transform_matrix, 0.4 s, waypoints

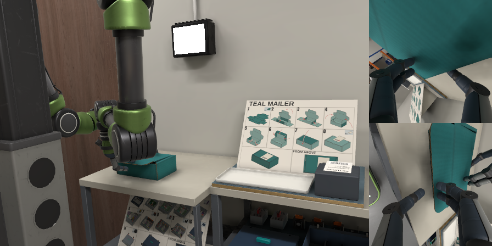R 382 81 81, 63 0 -78, 78 -1 63, 22, tips 0 -20 145, 12 19 147, -12 20 147. L 565 80 77, -18 -61 -77, 82 33 -46, 63, tips 0 41 145, 12 -40 147, -12 -39 146. Base. Camera -515 -710 418, 85 50 -16, 50 -87 -6
right matrix: 0.009 0.780 0.625 0.382 1.000 -0.008 -0.004 0.081 0.001 0.625 -0.780 0.081; gripper: 0.022; thumb: 0.000 -0.020 0.145; index: 0.012 0.019 0.147; middle: -0.012 0.020 0.147
left matrix: -0.540 0.822 -0.180 0.565 0.714 0.335 -0.615 0.080 -0.445 -0.460 -0.768 0.077; gripper: 0.063; thumb: 0.000 0.041 0.145; index: 0.012 -0.040 0.147; middle: -0.012 -0.039 0.146
base: 0.000 0.000 0.000

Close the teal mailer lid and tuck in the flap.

right matrix: 0.010 0.791 0.612 0.371 1.000 -0.009 -0.005 0.081 0.002 0.612 -0.791 0.037; gripper: 0.021; index: 0.012 0.018 0.146; middle: -0.012 0.019 0.147
left matrix: -0.561 0.803 -0.200 0.565 0.707 0.339 -0.620 0.080 -0.430 -0.489 -0.759 0.079; gripper: 0.064; thumb: 0.000 0.041 0.146; middle: -0.012 -0.040 0.146
